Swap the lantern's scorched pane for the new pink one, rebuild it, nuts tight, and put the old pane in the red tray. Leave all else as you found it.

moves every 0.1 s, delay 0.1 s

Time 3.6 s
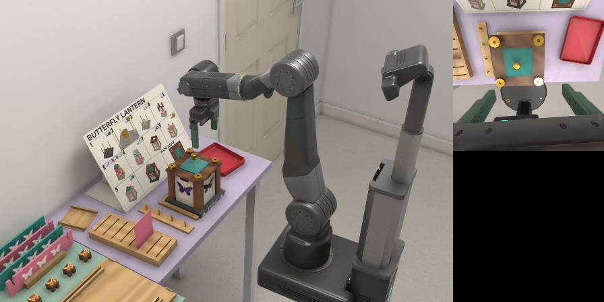C536 R485776654500600500548500587110e546682593

B519525490
B513517493
B507509496
hold
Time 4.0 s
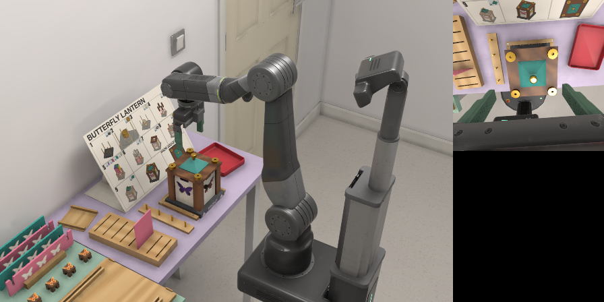C536 R474776651500600500551500586110e533682589

hold
hold
hold
hold
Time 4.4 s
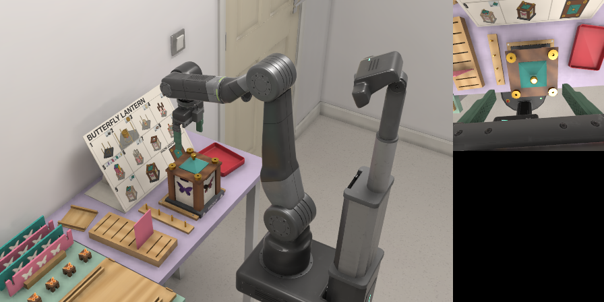C536 R474776651500600500551500586110e532682588

hold
R506507502500500500460
R511516505500501500460
R509527504500501500460
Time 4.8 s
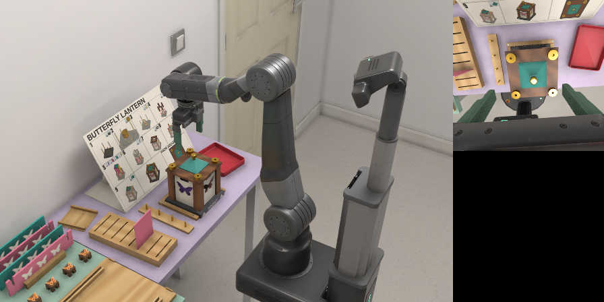C536 R475777651500600500551500586110e532682589

R504535501
R502535500501500500460
R501529500501500500468
R501516499
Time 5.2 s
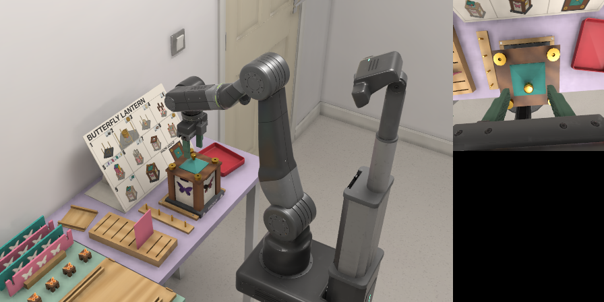C536 R477791653500600500552500585053e528684593

R500505499
hold
R501499499500500501460
hold
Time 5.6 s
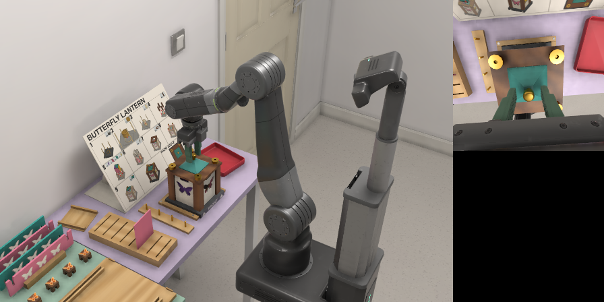C536 R477796653500600500552500585040e526685594

hold
hold
hold
hold
R501490500
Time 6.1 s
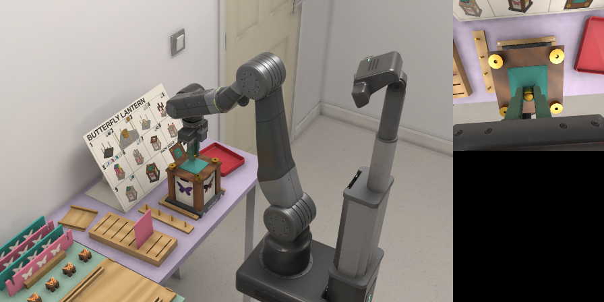C536 R477796653500600500552500585016e526684594

R501479502500502500500
R501473514500511500500
R501472529500521500500
R501481544500526500500
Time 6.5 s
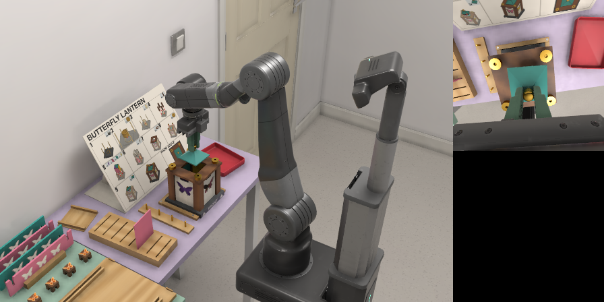C536 R477787657500600500562500579016e529684593

R501491553500527500500
R501498556500528500500
R502502556500528500500
R502504556500528500500
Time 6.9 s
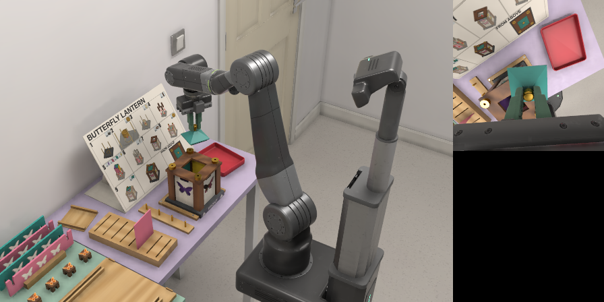C536 R477783680500600499589500546016e523688605

R502504556501528500500
R502504555501528500500
R502504555501528500500
R502505555501527500500
